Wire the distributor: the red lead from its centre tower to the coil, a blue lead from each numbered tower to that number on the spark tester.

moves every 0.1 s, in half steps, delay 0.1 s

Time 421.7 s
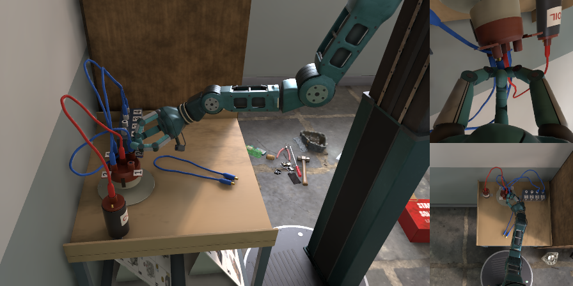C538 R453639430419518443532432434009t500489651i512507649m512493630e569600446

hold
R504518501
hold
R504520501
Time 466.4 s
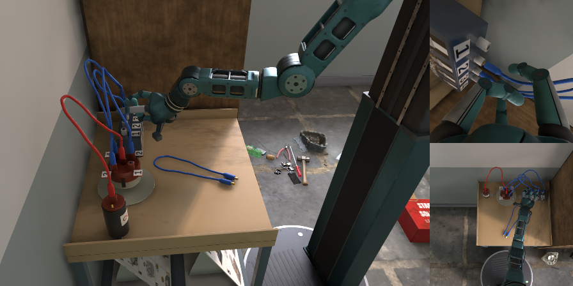C538 R442640466407529523472404507035t500530607i520512652m479512653e556595448

hold
hold
hold
hold
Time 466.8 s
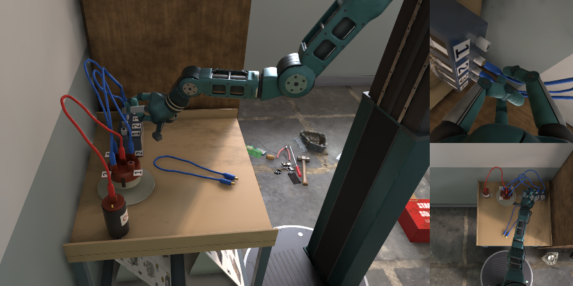C538 R442639466407529523472404507020t500530607i510506653m489506653e556595448

hold
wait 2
R500500502
R499502504
R499502508
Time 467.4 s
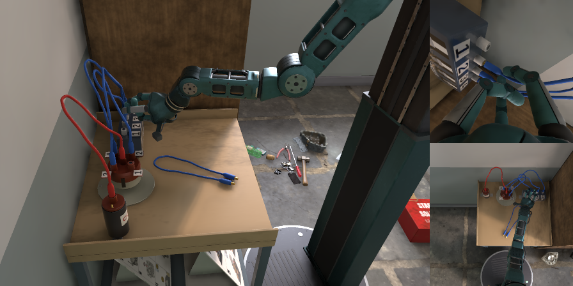C538 R442639466407529523472404507020t500530607i511506653m489506653e556595448

R499502508
R499504506
R499506504
R500508502
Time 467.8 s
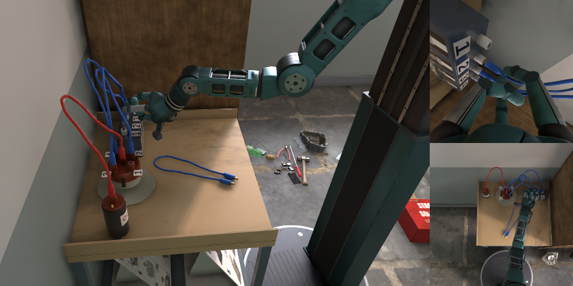C538 R442640467407529523472404507019t500530607i511506653m489506653e555595448

hold
R500508500
R500508500i496498498
R500510500i494496497m503498499
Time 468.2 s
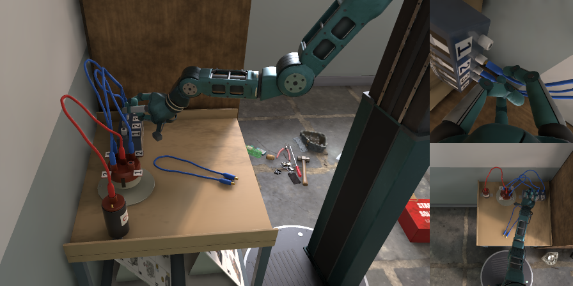C538 R442640467407528523473404507020t500530607i511506653m489506653e555594448

R500512500i492495496m504498498
Ri490494495m506497497
R502514500i489493494m507496496
Ri487493494m508495496
Ri486492493m509495495
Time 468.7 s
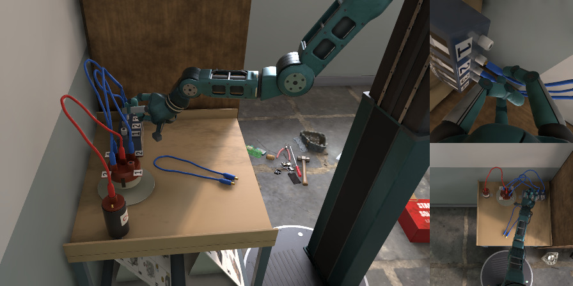C538 R442640467407528523473404506019t500530607i510506653m490506653e555594448

hold
hold
hold
R502516502
R502518502
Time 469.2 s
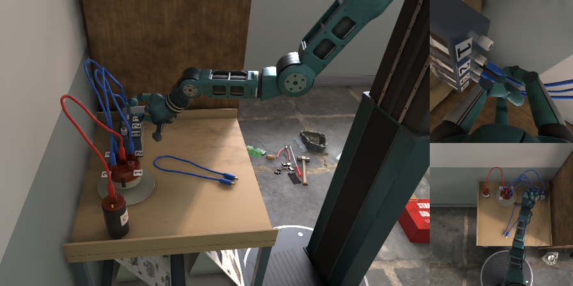C538 R442640467407527523473404506018t500530607i510506653m490506653e555594448

hold
R504520501
R504522501
R504524501
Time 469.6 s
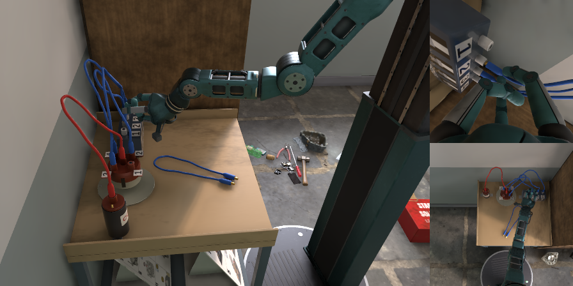C538 R442641467406527523474404506018t500530607i510506653m490506653e555594448

R504524501i498499499m502499499
R504526503i498499498m504498499
Ri496498497m505497498
R502520502i490494494m506496497
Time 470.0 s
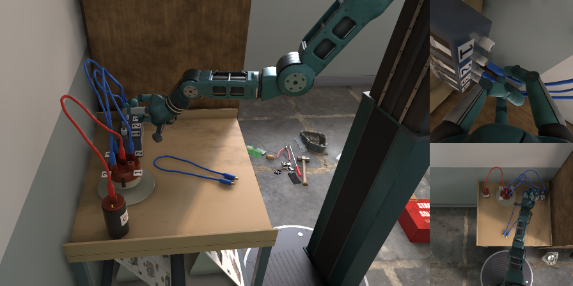C538 R442642467406527523474404506022t500530607i514508654m490506653e555594448

Ri485491491m508495495
Ri481489489m510494494
hold
hold
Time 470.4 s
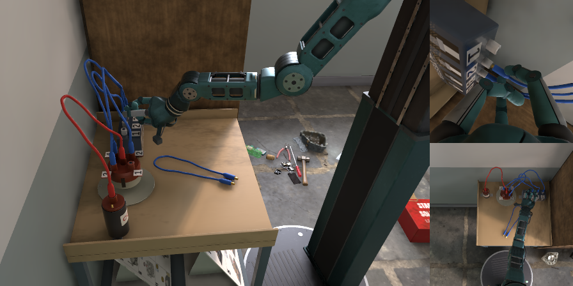C538 R442644468407528523472404507022t500530607i513508653m489506653e554594448

Ri493496498m504497498
Ri490494497m507496497
Ri486492496m509495496
Ri482490493m512493495
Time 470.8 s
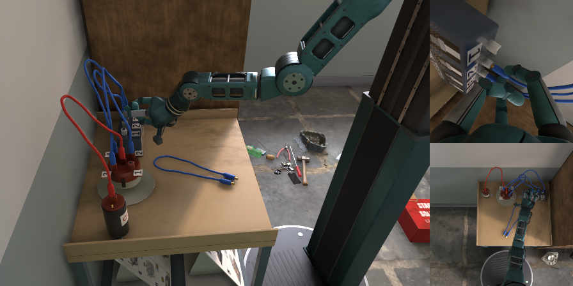C538 R442644467407528523472404507023t500530607i513508654m488507654e554594448

Ri480489491m514492493
Ri481489490m516491490
hold
hold
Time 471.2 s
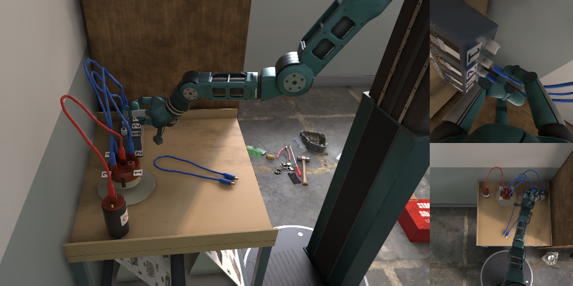C538 R442644467407528523472404507021t500530607i512507656m488507654e554594448

Ri505503501m492505501
Ri508505501m487508501
Ri511506501m483510501
Ri509505500m492504501
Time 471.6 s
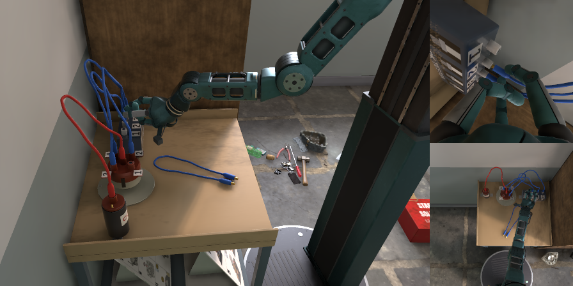C538 R442644467407529523472404507028t500530607i516509657m484509654e554594448

Ri502501500m503498500
Ri497498498m507496499
Ri495497497m506497498
Ri497498497
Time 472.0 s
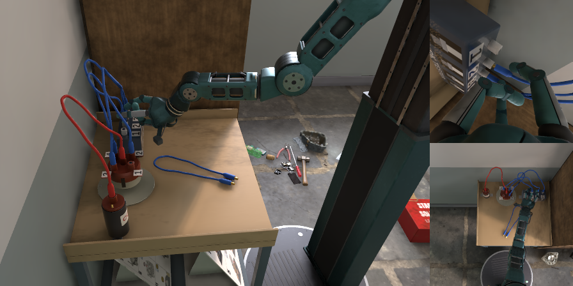C538 R442644468407529523472404507036t500530607i522512656m479512655e554594448

Ri497498496
Ri497498495
hold
Ri497498498
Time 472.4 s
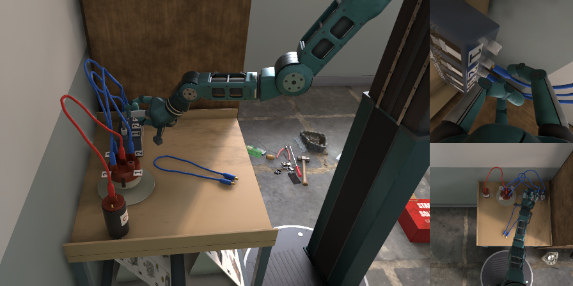C538 R442644467407529523472404507031t500530607i518510652m482511653e554594448

Ri498499501
R500498500i499500503
R500492498i501500505
R499486496i502501505
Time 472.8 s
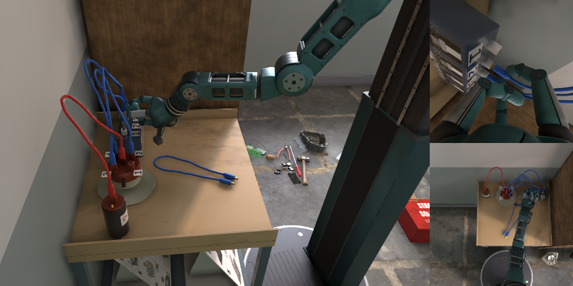C538 R442644467407529523472404507030t500530607i517510652m482510653e554594448

R499482494i502501504
R499482494i500500499
Ri499500497
R498496498i500500496
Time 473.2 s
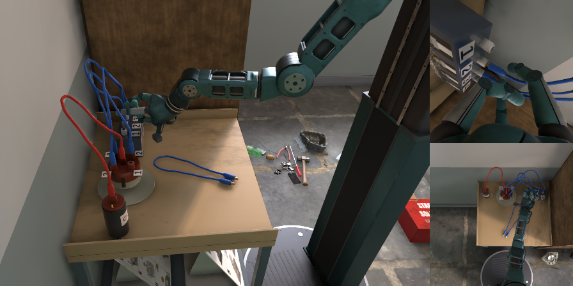C538 R442641466407529523472404507032t500530607i519511657m482510653e555594448

hold
hold
Ri490494499m511494499
Ri479488491m520488491
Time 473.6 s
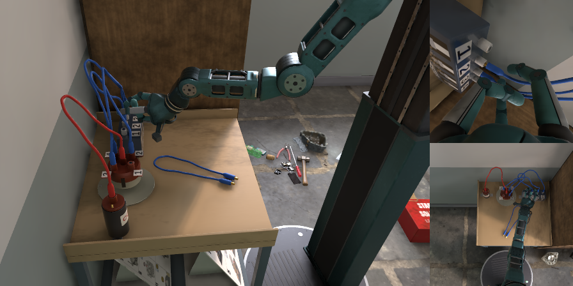C538 R442640466407529523472404507032t500530607i519511653m482511653e555594448

hold
Ri486492491m516491489
Ri478487484m522487482
Ri475486480m524486480
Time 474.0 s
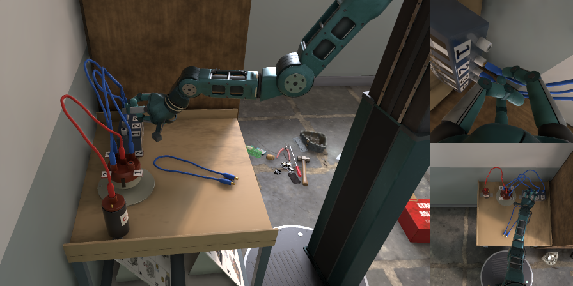C538 R442640466407529523472404507017t500530607i509505651m491505651e555594448

hold
hold
Ri476486481
hold
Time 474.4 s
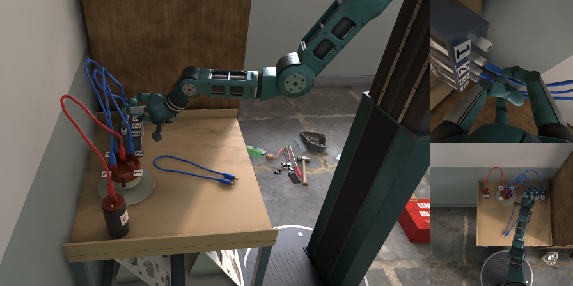C538 R442640466407529523472404506016t500530607i509505650m492504650e555594448

hold
hold
hold
hold
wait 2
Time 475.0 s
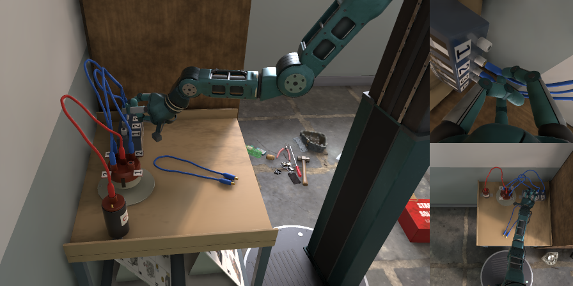C538 R442640466407529523472404506016t500530607i509505650m492504650e555594448

hold
hold
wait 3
R500502502
R499502504
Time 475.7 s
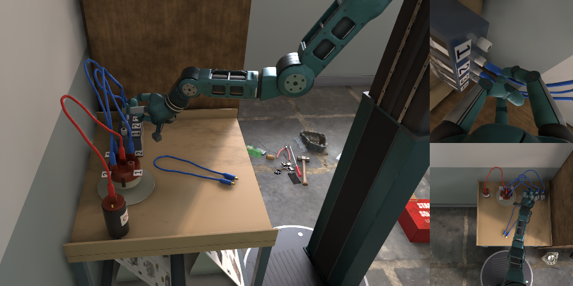C538 R442640466407529523472404506016t500530607i509505650m492504650e555594448

R499504506
R499504506
R499506504
R502508502
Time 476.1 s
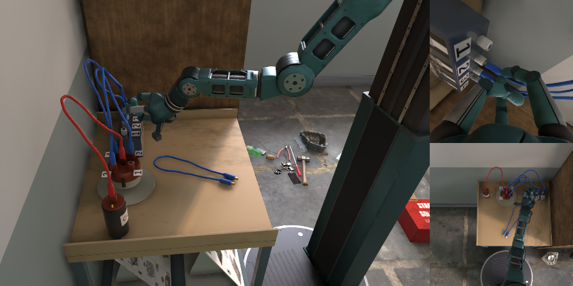C538 R442640467407528523472404506016t500530607i509505650m492504650e555594448

R502510502
R502512502
R502512502
R502514502
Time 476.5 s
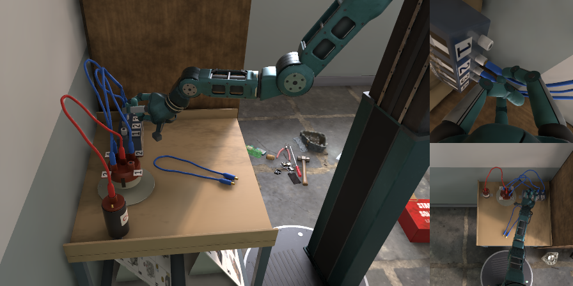C538 R442640467407528523473404506016t500530607i509505650m492504650e555594448

R502516502
hold
R502518502
R502518500
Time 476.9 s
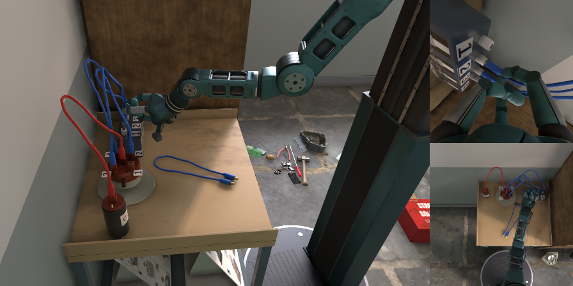C538 R442641467407527523473404506016t500530607i509505650m492504650e555594448

R502518500
hold
hold
hold
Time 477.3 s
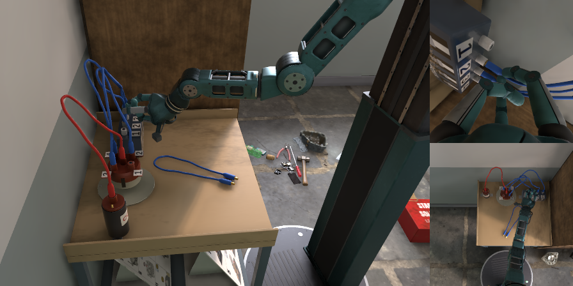C538 R442641468406527523474404506016t500530607i509505650m492504650e554594448

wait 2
R504520499
R504522499
hold
R504524501
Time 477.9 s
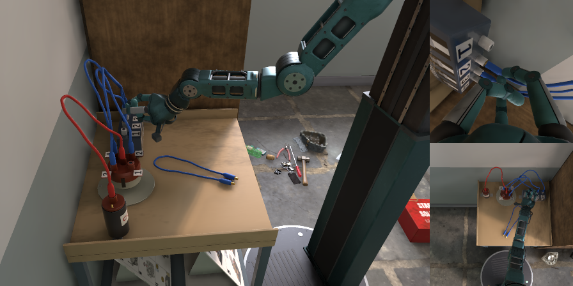C538 R442641467406527523474404506016t500530607i508505650m492504650e554594448

R504526501
hold
R504528501
R504530501
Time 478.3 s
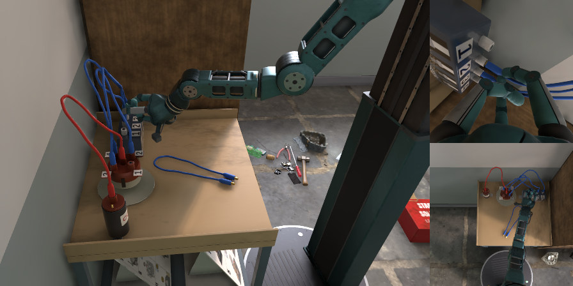C538 R441641467406526523474404506016t500530607i508505650m492504650e554594448

hold
R506530499
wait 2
R506530501
R506532501
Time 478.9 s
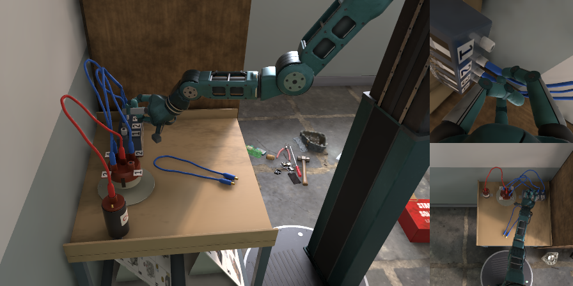C538 R441641467406526523475403506016t500530607i508505650m492504650e554594448

R506534499
R506534499
R506536499
hold
R506538499
hold
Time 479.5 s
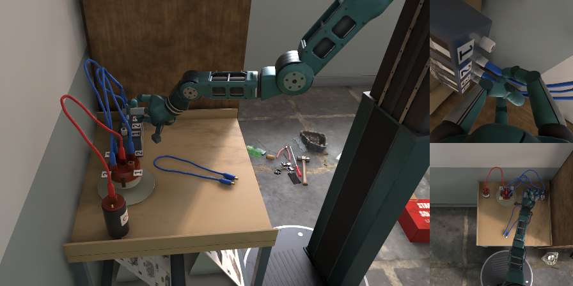C538 R441642468406525523476403506016t500530607i508505649m492505650e554594448

hold
R508540499
hold
R508542497
hold
R508544497
hold
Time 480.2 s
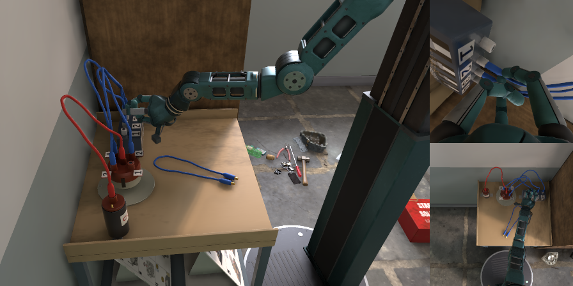C538 R441642468406525523476403506016t500530607i508505649m492505650e553594448

hold
R508536497
R508528499
R506518499
R506506499
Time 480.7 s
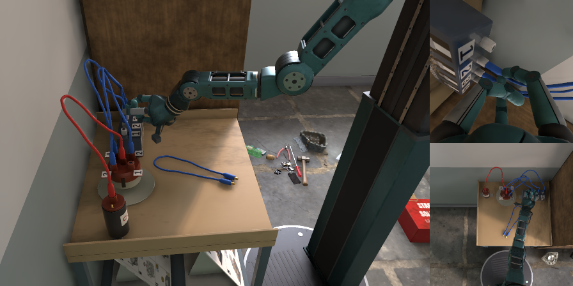C538 R441642468406526523475403506016t500530607i508505649m492504650e554594448

R504498499
R502494498
R502492498
Rt500500499
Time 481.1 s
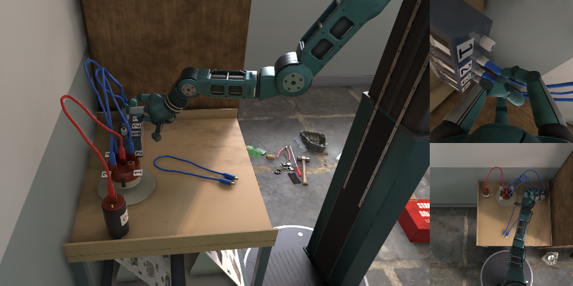C538 R441641468407529523472404507015t500530607i508505649m492504650e554594448

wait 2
Ri480488485m520488484
Ri510506499m490506499
Rt500500501
Ri510506499m490506499
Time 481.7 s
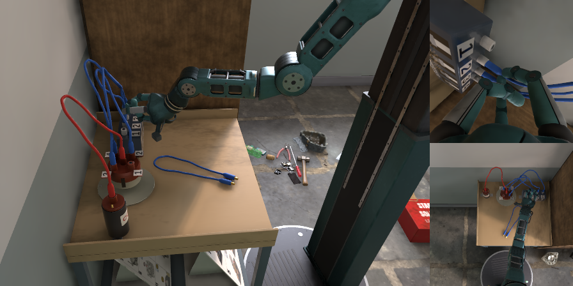C538 R442641468407530523471404507019t500530606i511506649m490506649e554594448

Ri512507501m489506501
Ri506503503m494503503
Ri502501504m497502503
Rt500500499m500500502
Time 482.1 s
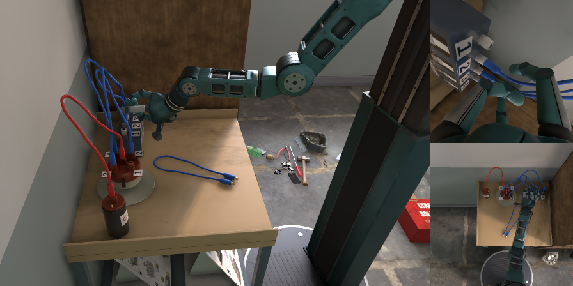C538 R442640467407529523472404507037t500530607i522513650m478512651e555594448

Rm501499501
hold
hold
R504498499
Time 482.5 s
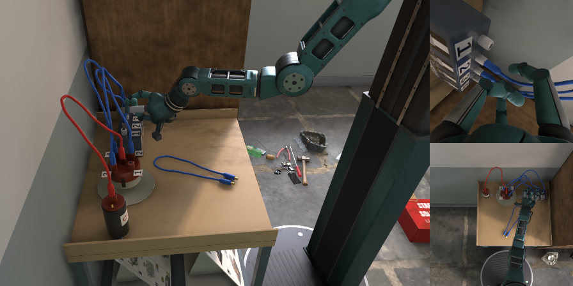C538 R442640468407529523472404507035t500530606i521512652m479512652e555594448

R508496499
R517494496
R523488493502498498500
R532488490505496493500
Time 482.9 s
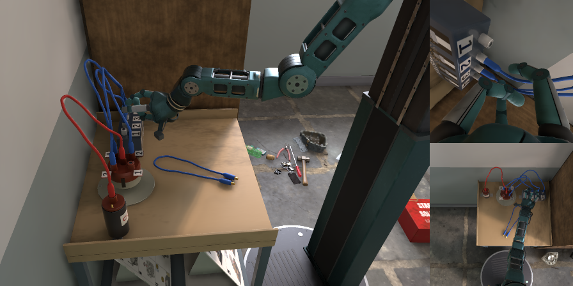C538 R444639467407529523472404507035t500530606i521512652m479512652e557595448

R534488490508492489500
R532494488511488481500
R528496490514486472500
R522500489515486462500
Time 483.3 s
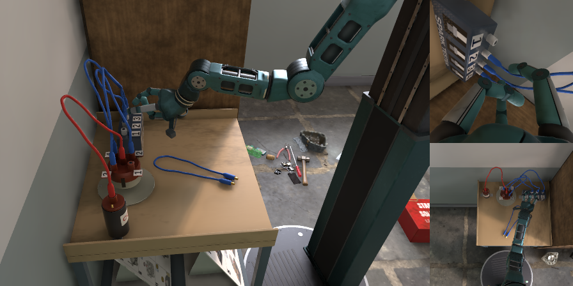C538 R451638465409537519462408499035t500530606i521512652m479512652e562598447

R515502490514486456500
R512504489508486453500
R512504489505488448500
R514504490503490448500
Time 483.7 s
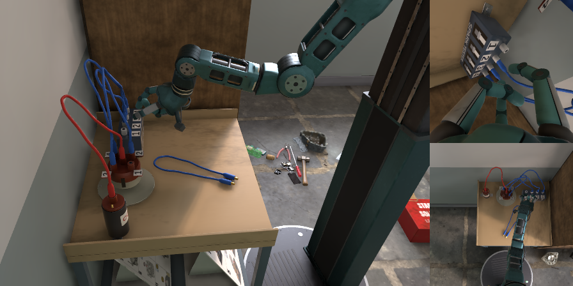C538 R455639462423562514436424487035t500530606i521512652m479512652e555594447

R516504488503488448500
R522510485503484448500
R529512480501480450500
R534514476501476452500
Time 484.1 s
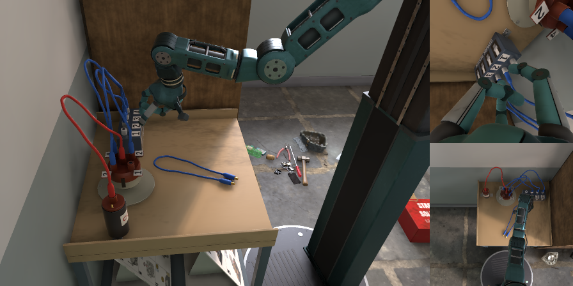C538 R459641460449586509415452477035t500530606i521512652m479512652e541586447

R538516475498472455500
R542520471498470457500
R551526469496470457500
R557530463495468459500
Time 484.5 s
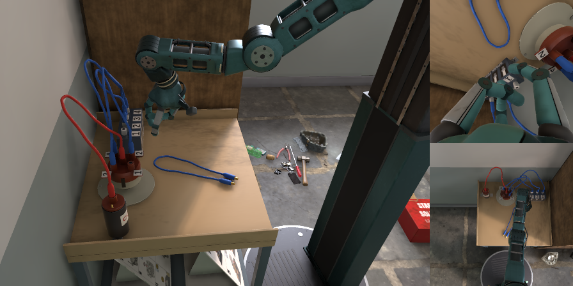C538 R468645454477597501411480460035t500530606i521512652m479512652e532577446

R564534458495466461500
R571538453495466465500
R575542450494468467500
R580546448496470471500
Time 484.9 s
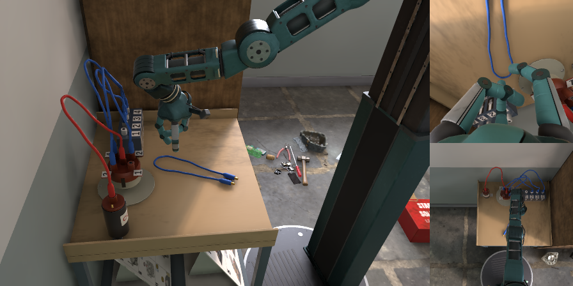C538 R482652445504600495420501440035t500530606i521512652m479512652e528573441

R577544450495472475500
R568538459496478481500
R553530467498482486500
R535522477499488492500
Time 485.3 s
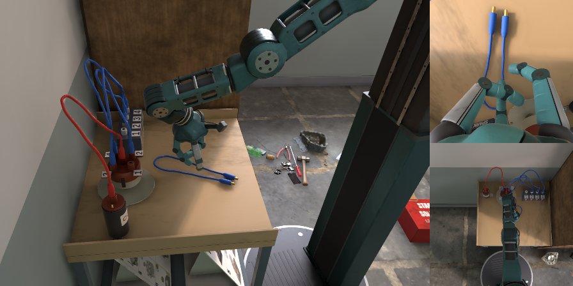C538 R498661436521598495433511427035t500530606i521512652m479512652e531576435

R522514485499492494500
R511506493
hold
hold
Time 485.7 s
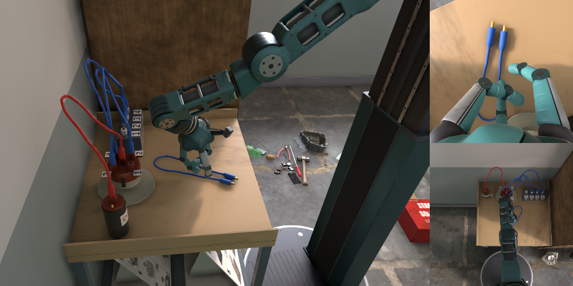C538 R502663433525597496437513423035t500530606i521512652m479512652e532577432

R500500500t500496511
Rt500483530
Rt500474535
Rt500474525
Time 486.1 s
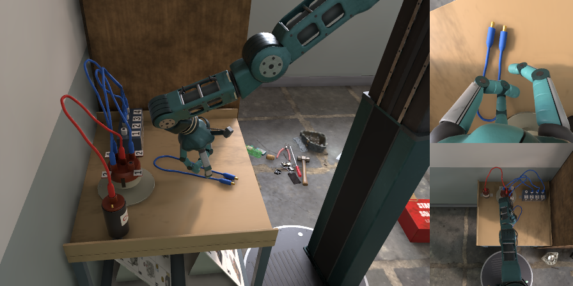C538 R502663433525597496437513424029t500521626i521512652m479512652e533577432

Rt500473516
Rt500472511
hold
Rt500493499
